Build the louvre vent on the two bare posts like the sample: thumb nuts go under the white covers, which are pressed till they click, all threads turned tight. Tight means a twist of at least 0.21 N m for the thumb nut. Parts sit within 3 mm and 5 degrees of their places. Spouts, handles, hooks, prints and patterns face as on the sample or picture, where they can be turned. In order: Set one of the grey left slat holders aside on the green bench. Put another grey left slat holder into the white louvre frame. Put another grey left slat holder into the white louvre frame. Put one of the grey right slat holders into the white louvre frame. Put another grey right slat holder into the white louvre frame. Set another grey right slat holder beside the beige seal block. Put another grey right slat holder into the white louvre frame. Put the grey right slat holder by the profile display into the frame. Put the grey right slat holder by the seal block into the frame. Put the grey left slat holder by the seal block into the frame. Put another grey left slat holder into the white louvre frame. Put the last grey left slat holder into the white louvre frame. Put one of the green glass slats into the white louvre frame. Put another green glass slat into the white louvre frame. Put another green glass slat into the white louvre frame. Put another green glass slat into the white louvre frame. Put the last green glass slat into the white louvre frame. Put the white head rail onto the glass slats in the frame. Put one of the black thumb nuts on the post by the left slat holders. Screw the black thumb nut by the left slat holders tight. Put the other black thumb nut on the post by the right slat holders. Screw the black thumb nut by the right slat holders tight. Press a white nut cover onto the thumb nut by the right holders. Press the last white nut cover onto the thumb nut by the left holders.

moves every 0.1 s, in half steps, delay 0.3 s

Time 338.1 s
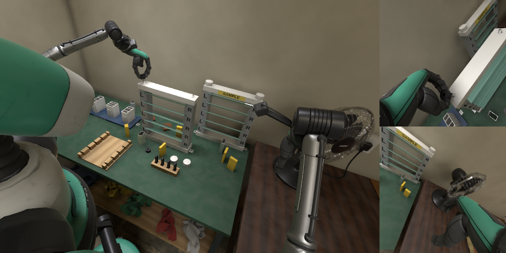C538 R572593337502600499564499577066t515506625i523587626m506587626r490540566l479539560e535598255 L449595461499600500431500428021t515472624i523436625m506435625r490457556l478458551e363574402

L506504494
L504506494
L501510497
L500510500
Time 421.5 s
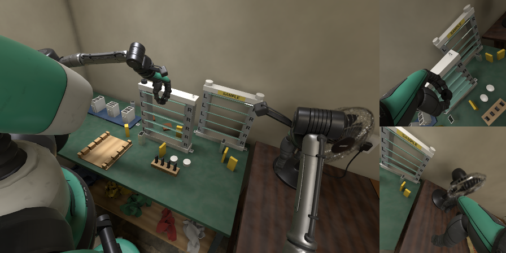C538 R572593337502600499564499577066t515506625i523587626m506587626r490540566l479539560e534597255 L479600421500600500444500417020t515472624i524436626m506438625r490457556l478458551e379572409

L577488555502470499500t502484495i499511497m500506498
L561498546500478500500t502482495
L533500526502488499500t502482495i498512497m500507498
L510502509502496499500i498512496
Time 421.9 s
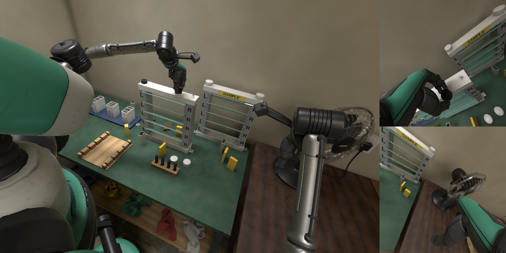C538 R572593337502600499564499577066t515506625i523587626m506587626r490540566l479539560e535597255 L496593431500600500469500405021t515472624i524435626m506438625r490457556l478458551e401563411

Lt502486496i498511497m500505498
Lt501490498i499508498m500503499
L498500501t501492498i499507498m500502499
hold
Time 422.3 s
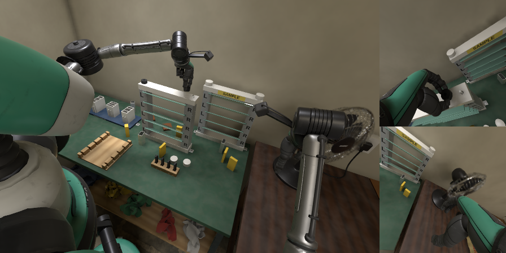C538 R572593337502600499564499577066t515506625i523587626m506587626r490540566l479539560e535597255 L503593436500600500477500403020t515472624i524436626m506438625r490457556l478458551e412561410

Lt501493498
L499500503i499506498m500501499
Lt501491498
Lt502488497i499507498m500503499
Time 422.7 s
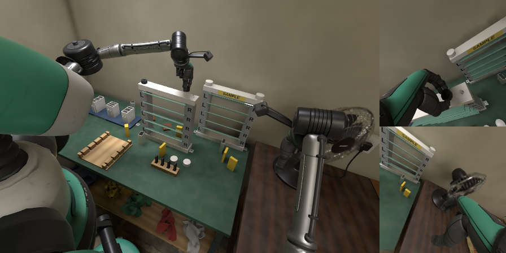C538 R572593337502600499564499577066t515506625i523587626m506587626r490540566l479539560e535597255 L502593436500600500476500403021t515473624i524436626m506438625r490457556l478458551e412562410

Lt502485497i498509498m500504499
Lt502485496i498510497m500505498
L502500499m500505498
L506500498t502488497i499510497m500504499
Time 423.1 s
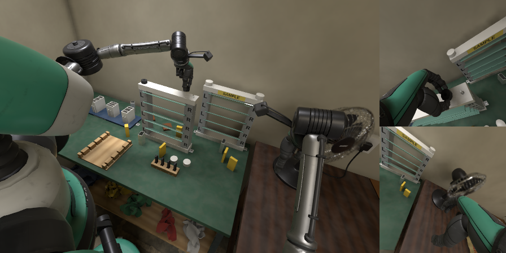C538 R572593337502600499564499577066t515506625i523587626m506587626r490540566l479539560e535597255 L502593437500600500476500403021t515473624i524436625m506438625r490457556l478458551e412562410

L509502495t502489497i499509497m500503499
L509502495499500498500t502490498i499508498
L509502497t501491498m500502499
L509502497i498507498
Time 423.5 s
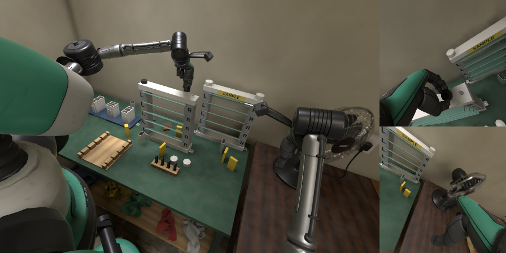C538 R572593337502600499564499577066t515506625i523587626m506587626r490540566l479539560e535597255 L503593436500600500476500403020t515472624i524436626m506438625r490457556l478458551e412562410

L509502497t501491498
L509502497m500501500
L509502495499500498500t501492498
L509502495
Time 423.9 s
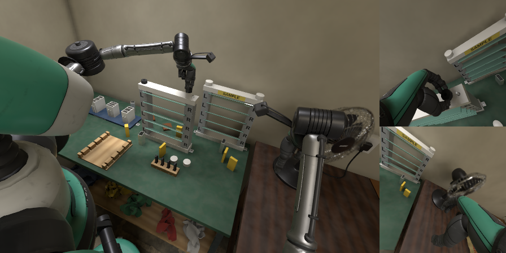C538 R572593337502600499564499577066t515506625i523587626m506587626r490540566l479539560e535597255 L505594435501600500476500403021t515473624i524436626m506438625r490457556l478458551e414562410

L509502497
L509502497
L509502497
L509502497499500498500t502490498m500502499
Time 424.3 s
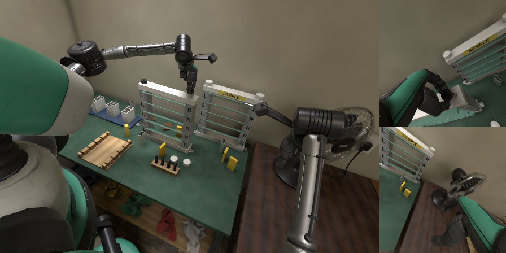C538 R572593337502600499564499577066t515506625i523587626m506587626r490540566l479539560e535597255 L507594435501600500476500403021t515473624i523436626m506438625r490457556l478458551e416562410

L508502497
L507502495
L505504496t501490498
L504508499
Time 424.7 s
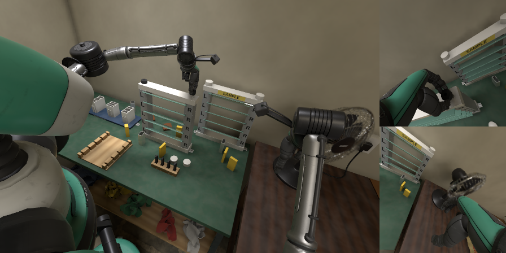C538 R572593337502600499564499577066t515506625i523587626m506587626r490540566l479539560e535597255 L509595434502600499476500403021t515473624i523436626m506438625r490457556l478458551e417562409

L500510500
L498510501
L498510501t501491498e496496499
L500512500t501492498m500501500
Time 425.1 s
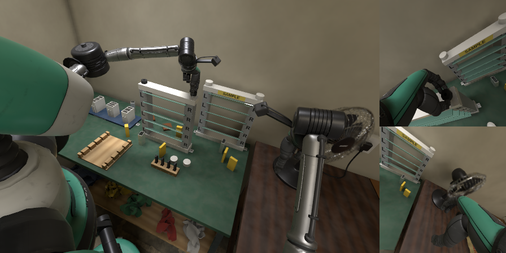C538 R572593337502600499564499577066t515506625i523587626m506587626r490540566l479539560e535597255 L511596434502600499476500403021t515473624i523435626m506438625r490457556l478458551e418563409

L499506498
L499504498
Lt501490498i499508498m500503500
Lt501488497i499510498m500504499
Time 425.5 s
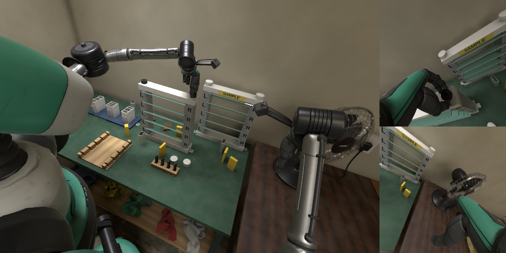C538 R572593337502600499564499577066t515506625i523587626m506587626r490540566l479539560e535597255 L510598434502600499476500403021t515473624i523435626m506438625r490457556l478458551e418562409

Lt501487497
Lt501488497
L499502496t501490497i499508497m500502499
L498500494t501492498
L499500492t501494499i499507498m500501500
L499500492500500500500t501493498i498509498m500503499r500500501l500500501
Lt501488497i498511497m500505498
Lt501489497
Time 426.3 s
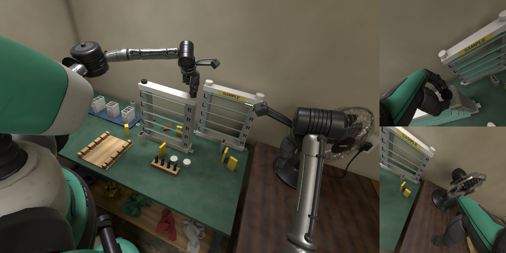C538 R572593337502600499564499577066t515506625i523587626m506587626r490540566l479539560e535597255 L510598433502600500476500403021t515472624i524435626m507437625r490457556l478458551e418562409

Lr500500499
Lt501490498l501500499
L500500494498508501500
L500500494500520500500
L501500496500546500500
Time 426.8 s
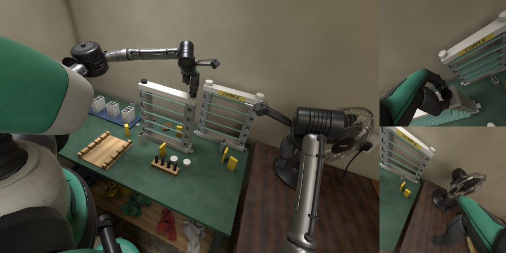C538 R572593337502600499564499577066t515506625i523587626m506587626r490540566l479539560e535597255 L510598433503600500477501403020t515471624i524434626m507437625r490457556l478458552e418562410

L499500496498576501500t501492498i498510498m499504499
L501500496500594500500t501493498
L501500497500602500500t501494498i499509497e458516509
L501500497499602498500t500495498i499509497m500503499
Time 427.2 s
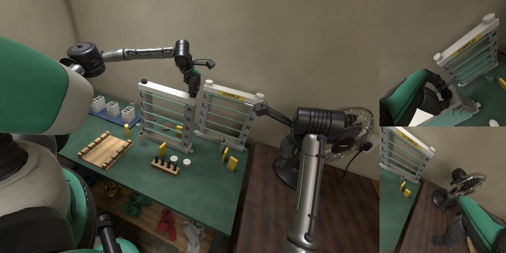C538 R572593337502600499564499577066t515506625i523587626m506587626r490540566l479539560e535597255 L510598434502600499455500411020t515471624i524434626m507437625r490457556l478458551e414564410

L501498497499602498500t500496499l500500501
L501498497499602498500t501492498i499510497m500504498
L503498497501602497500t502486497i498513497m500507498r500500501
L503496497501602497500t503483495i498514496m500508497
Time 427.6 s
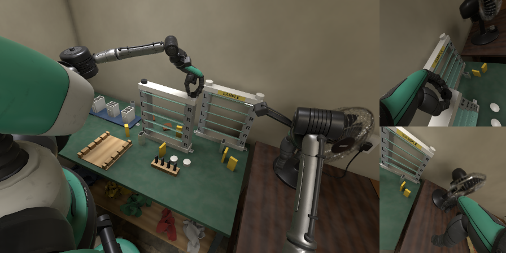C538 R572593337502600499564499577066t515506625i523587626m506587626r490540566l479539560e535598255 L511599434500600498407499463021t515471624i524434626m506437625r490457556l478458551e406568412

L501496497502600499500t503482495
L501498497500586500500t502485496i499512497m500505498r500500499
L501498497500562500500t501488497i499510497m500504499l500500499
L499496498502544499500t501491498i499509498m500502500
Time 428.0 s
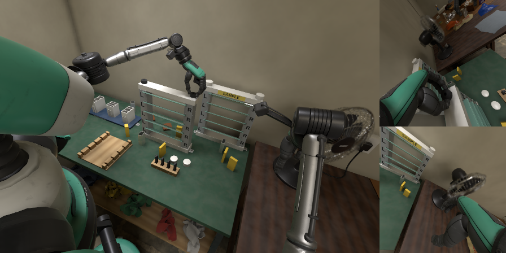C538 R572593337502600499564499577066t515506625i523587626m506587626r490540566l479539560e535598255 L511599434499600498407499536020t515472624i524435626m506438625r490457557l478458552e416571411

L500496500502538499500t501492498i498508497
L500498500502528499500t501495499i499506498m501500499l501500500
L499498498t500496499i499506498r500500502l501501502
Lt500496499i499505499m500499500r500501503
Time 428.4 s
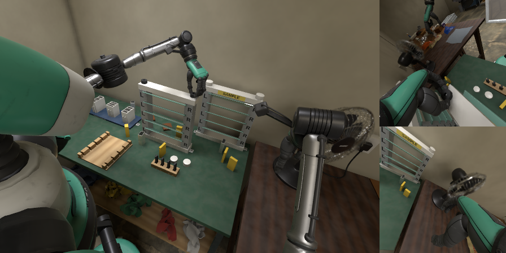C538 R572593337502600499564499577066t515506625i523587626m506587626r490540566l479539560e535598255 L512599434498600499431500572021t515472624i524435626m506438626r490457556l478458551e434569405

Lt500492498m500501500
Lt500489497i499507498m500503499r499500500
L498498501500492500500t500495499i500504499m500501499r500500499
L498498501500478500500t500501501i500501500m500500499
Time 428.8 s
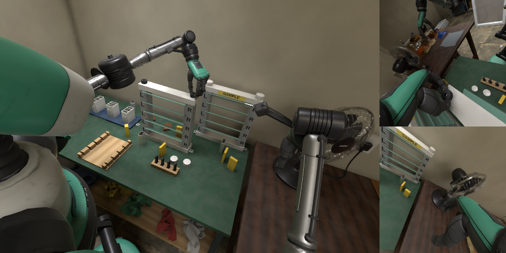C538 R572593337502600499564499577066t515506625i523587626m506587626r490540566l479539560e535598255 L512599434498600499438500578022t516474624i524435626m506437625r490458558l479459552e443567399

L498498501498460501500t500502500i500499500m500499500e420514544
L497498499498442501500t501502500i500498500m500498500
L497498499499430498500t501503499i500498499m500497500
L497500499499418498500t501504500i500497500m500496500
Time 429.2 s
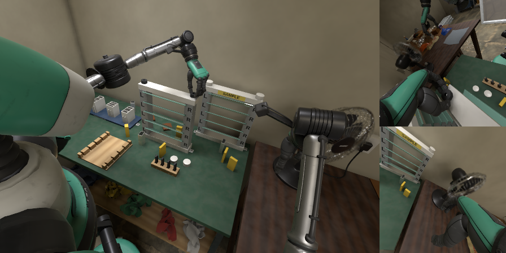C538 R572593337502600499564499577066t515506625i523587626m506587626r490540566l479539560e535598255 L512599434498600499430499571023t515474625i524435626m507437625r490458558l479459553e437569403

L499500498499408498500t500504500i500495500m500493500r500500502l500500502e411496519
L499500498499402498500t500501500m500495500
L499500496497400499500r500501506l501503503
L501500496498400501500t500499500l501502503
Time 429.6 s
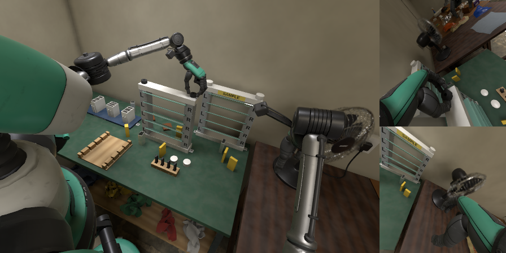C538 R572593337502600499564499577066t515506625i523587626m506587626r490540566l479539560e534597255 L512598434499600499403499524030t515478624i524432626m507433625r490458558l479459553e418571411

L501500496500400500500r500501504l501501503
Re502500499 L501500497500398500500l500500502e525472493
L502498499500398500500r500500502l500500502
L500498500501398502500
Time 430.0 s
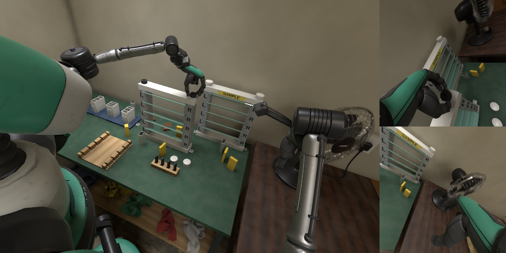C538 R572593337502600499564499577066t515506625i523587626m506587626r490540566l479539560e534597255 L511599434500600499412500453035t515478624i524428626m507429625r490459563l479462556e407568412

L499498498499398503500
L499500498499398503500l500499501e591474469
L500500500499398504500
L502496499499398503500
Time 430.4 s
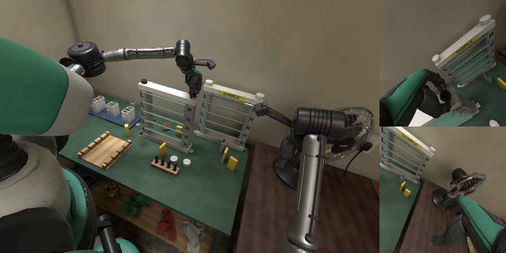C538 R572593337502600499564499577066t515506625i523587626m506587626r490540566l479539560e535597255 L511598433502600500467501406035t515478624i524428626m507429625r490459565l479462559e415563410

Re501502502 L501502496497400503500e599494445
L500502494497410503500e591484435
L499500496499422503500e580486433
L499494498500450500500
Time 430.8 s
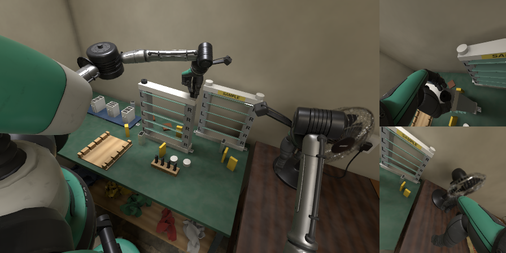C538 R572593337502600499564499577066t515506625i523587626m506587626r490540566l479539560e535597255 L512598434502600500540500408035t515478624i524428626m507429625r490459566l479461560e434560403

hold
hold
hold
L500500500500514500500t500498500i499503499m500501500
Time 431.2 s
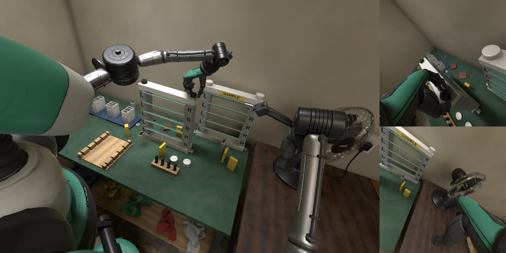C538 R572593337502600499564499577066t515506625i523587626m506587626r490540566l479539560e535597255 L512598433501600500577500436035t515478624i524428626m507429625r490459566l479461560e450558391

L500500500501532502500t500495500i499506499m500504500e463482522
L498498501500564500500i500506500
L497498499500592500500t499496500m500504500
L497498499500606500500t499496500i500503500m500499500e398484554
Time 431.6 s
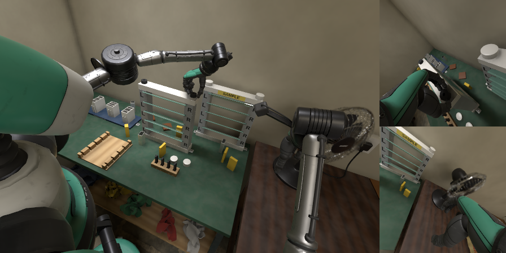C538 R572593337502600499564499577066t515506625i523587626m506587626r490540566l479539560e535597255 L512598433500600500572500431033t515477624i524430625m507429625r490459566l479461560e449558392

L497500499500608500500t501487497i499505498m499506498r500500499l500500499
L499500498500608500500t502474490i498511496m499512495r499500497l500500497e402506540
L500500500499608498500t503467486i498515495m499516494l501500497
L498498501499608498500t502470487i498514495m500513494r500500497
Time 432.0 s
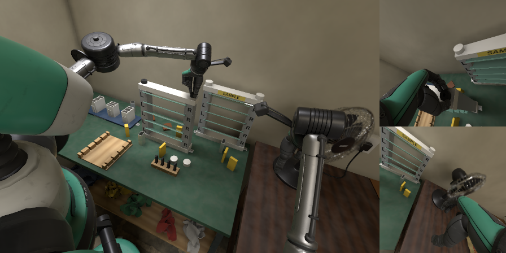C538 R572593337502600499564499577066t515506625i523587626m506587626r490540566l479539560e535597255 L512598433500600500514500401024t516473625i524435625m507432625r490459566l479461560e432553401

L498498501501608497500i498515495m500515494r500500497l501499498e429532521
L501498502501606497500t501473489i498514495m500514495l501500498
L501498502499604498500t500477492i498512497m500512496r500500497l500500498
L501496502499604498500t500479493i499510497m500510497l500500498
